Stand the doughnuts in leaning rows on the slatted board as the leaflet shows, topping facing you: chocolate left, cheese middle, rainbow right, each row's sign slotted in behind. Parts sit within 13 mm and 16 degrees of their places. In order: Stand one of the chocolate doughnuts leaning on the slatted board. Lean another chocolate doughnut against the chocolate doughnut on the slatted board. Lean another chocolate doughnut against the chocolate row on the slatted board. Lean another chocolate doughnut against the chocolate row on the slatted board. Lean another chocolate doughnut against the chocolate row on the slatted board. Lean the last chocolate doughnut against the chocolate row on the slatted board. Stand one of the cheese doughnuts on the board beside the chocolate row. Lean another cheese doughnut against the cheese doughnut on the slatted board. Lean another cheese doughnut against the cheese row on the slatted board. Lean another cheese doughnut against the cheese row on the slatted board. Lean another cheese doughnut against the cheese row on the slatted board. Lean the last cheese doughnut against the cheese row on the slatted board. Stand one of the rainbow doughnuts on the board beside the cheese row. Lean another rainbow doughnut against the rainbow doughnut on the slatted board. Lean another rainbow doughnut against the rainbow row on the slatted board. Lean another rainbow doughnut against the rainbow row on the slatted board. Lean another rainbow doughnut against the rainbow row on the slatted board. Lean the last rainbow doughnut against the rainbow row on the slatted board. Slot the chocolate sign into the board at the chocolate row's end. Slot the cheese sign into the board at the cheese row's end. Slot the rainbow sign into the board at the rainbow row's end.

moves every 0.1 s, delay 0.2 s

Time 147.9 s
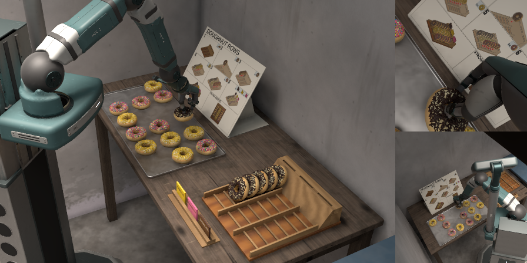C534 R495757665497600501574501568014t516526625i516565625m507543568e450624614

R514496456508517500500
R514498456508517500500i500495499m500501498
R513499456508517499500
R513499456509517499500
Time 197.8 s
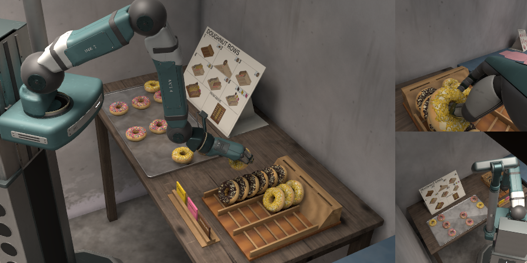C534 R544738557558571540572479434013t514527624i515564625m506545565e471622556

R525520462508511493500
R521529468507509494500
R516534474505507495500
R510532482504505496500
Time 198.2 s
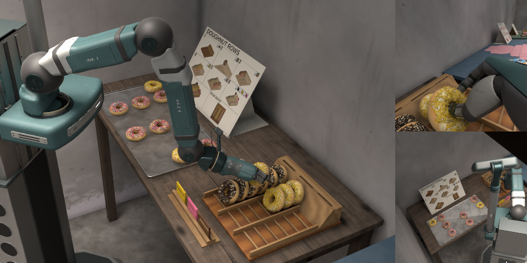C534 R554745544568562539561481423013t514527624i515564625m506545565e476635548

R506524488502503497500
R502514493
hold
hold
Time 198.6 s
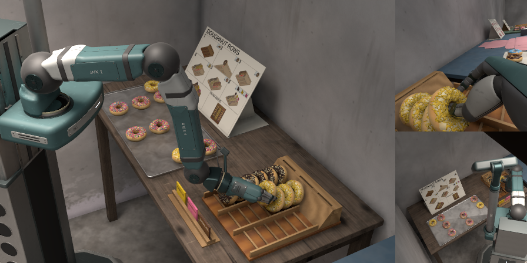C534 R557755538573557538556482419013t514527624i515564625m506545565e479647545

hold
R500501500503501501500t502507499i501495499
R500503499505502501500
R500504499506502502500
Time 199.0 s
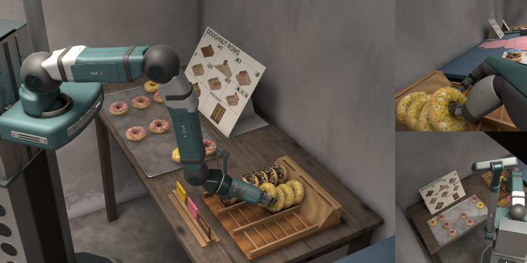C534 R557755538573557538556483419012t514527624i515564625m506545565e479648545

R500505498506502502500
R500505498506503502500
R499508498505502502500
R499511499504502501500
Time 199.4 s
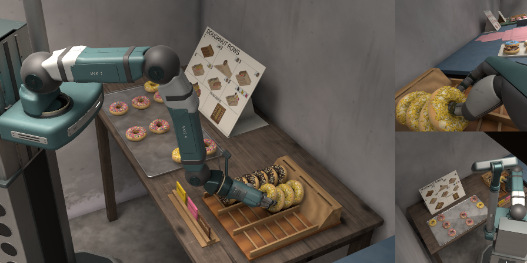C534 R557757538573555541553492415012t515528624i516564625m506545565e479648544

R498514499
R498514499
R498513498
R499507499
